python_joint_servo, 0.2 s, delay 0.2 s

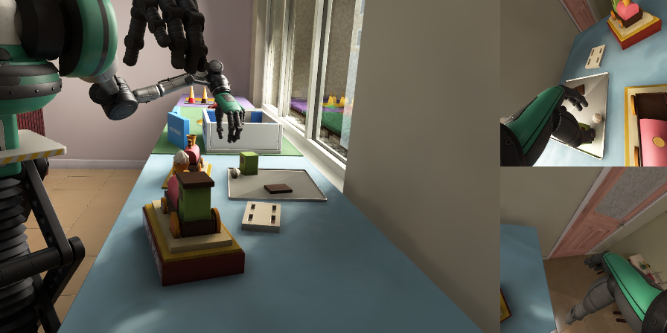R joints 112 17 -85 95 -107 91 -102, 484 52 1194, 0 0 -100, 100 0 0, 96, tips 15 -12 123, 21 106 124, 4 106 125, -13 107 122, -28 104 102. L joints -41 31 90 85 86 -101 -75, 44 663 956, 1 -1 -100, -97 24 -1, 45, tips 15 -17 124, 24 -77 126, 6 -77 126, -10 -40 66, -22 -39 59. Torso joints 316. Base. Camera 849 -245 1198, -59 76 -27, 78 62 5
right.servo_j([1.959, 0.293, -1.492, 1.662, -1.872, 1.585, -1.786])
right.gripper.move(0.096)
right.move_thumb(0.015, -0.012, 0.123)
right.move_index(0.021, 0.106, 0.124)
right.move_middle(0.004, 0.106, 0.125)
right.move_ring(-0.013, 0.107, 0.122)
right.move_little(-0.028, 0.104, 0.102)
left.servo_j([-0.721, 0.535, 1.563, 1.484, 1.500, -1.762, -1.305])
left.gripper.move(0.045)
left.move_thumb(0.015, -0.017, 0.124)
left.move_index(0.024, -0.077, 0.126)
left.move_middle(0.006, -0.077, 0.126)
left.move_ring(-0.010, -0.040, 0.066)
left.move_little(-0.022, -0.039, 0.059)
torso.move(0.316)
base.move(0.000, 0.000, 0.000)

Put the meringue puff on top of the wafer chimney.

right.servo_j([1.959, 0.294, -1.491, 1.662, -1.871, 1.585, -1.786])
left.servo_j([-0.654, 0.645, 1.370, 1.283, 1.479, -1.738, -1.576])
left.move_thumb(0.016, -0.016, 0.124)
left.move_little(-0.021, -0.039, 0.059)
